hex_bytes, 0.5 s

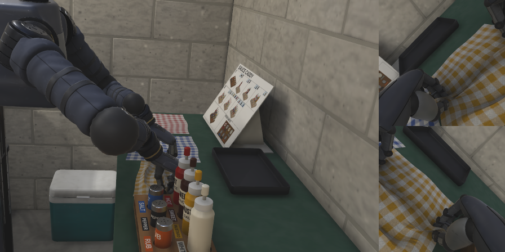R -9 589 1110, 2 100 1, 95 -2 31, 1, tips 17 31 125, 23 47 124, 6 47 124, -10 40 66, -22 39 59. L -39 591 1306, 3 100 -1, -100 3 4, 1, tips 16 -42 122, 21 -57 124, 4 -59 124, -13 -55 122, -28 -57 109. Base. Camera 605, 3 33 94, 100 -9 0

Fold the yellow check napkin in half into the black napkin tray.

7F8803786800800800FFF80D8927CB7EC7B17DF7F97B27E18017FF7D180D8007CA7FD7F6783800800800FFF800800800800800800800800800800800800800800800800800800
